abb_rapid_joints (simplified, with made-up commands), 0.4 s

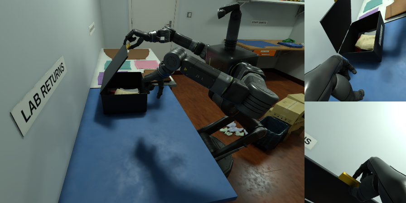R joints 118 33 -91 105 25 -73 83, 645 -84 362, 75 0 -67, 67 0 75, 8, tips 15 30 124, 16 63 125, 6 43 74, -10 40 66, -21 39 60. L joints 108 56 -81 94 104 -70 -11, 542 224 212, 0 0 -100, -64 77 0, 28, tips 15 -17 124, 15 -76 125, 6 -44 74, -10 -40 66, -21 -39 60. Torso joints 192. Base. Camera 680 856 577, -18 -83 -53, -98 18 5
T_ROB_R: MoveAbsJ [118.1,32.7,-90.6,105.2,24.9,-73.5,83.3], v10, fine, tool0;
T_ROB_R: g_MoveTo 8.3;
T_ROB_R: Set_thumb [15.3,30.1,124.5];
T_ROB_R: Set_index [15.5,63.4,125.3];
T_ROB_R: Set_middle [6.1,43.4,73.9];
T_ROB_R: Set_ring [-9.9,40.0,66.0];
T_ROB_R: Set_little [-21.4,39.2,59.6];
T_ROB_L: MoveAbsJ [108.2,55.8,-81.1,94.2,103.6,-69.9,-10.7], v10, fine, tool0;
T_ROB_L: g_MoveTo 28.5;
T_ROB_L: Set_thumb [14.9,-16.5,124.1];
T_ROB_L: Set_index [15.2,-76.4,125.4];
T_ROB_L: Set_middle [6.0,-43.6,74.1];
T_ROB_L: Set_ring [-9.7,-40.5,65.8];
T_ROB_L: Set_little [-21.5,-39.2,59.8];
Set_torso [192.4];
Set_base [0.0,0.0,0.0];

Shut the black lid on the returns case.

T_ROB_R: MoveAbsJ [116.6,30.7,-90.4,99.2,23.9,-69.7,81.9], v60, fine, tool0;
T_ROB_R: g_MoveTo 6.9;
T_ROB_R: Set_thumb [15.3,31.7,124.1];
T_ROB_R: Set_index [14.8,63.4,125.8];
T_ROB_R: Set_middle [6.0,43.4,74.0];
T_ROB_R: Set_ring [-9.9,39.9,66.4];
T_ROB_R: Set_little [-20.9,38.6,58.8];
T_ROB_L: MoveAbsJ [108.1,55.8,-81.1,94.1,103.6,-69.9,-10.9], v60, fine, tool0;
T_ROB_L: g_MoveTo 28.6;
T_ROB_L: Set_thumb [15.1,-17.0,124.1];
T_ROB_L: Set_index [15.1,-75.9,125.4];
T_ROB_L: Set_middle [6.0,-43.5,73.7];
T_ROB_L: Set_ring [-9.7,-40.5,65.9];
T_ROB_L: Set_little [-21.3,-39.2,59.5];
Set_base [-22.9,1.0,-0.2];
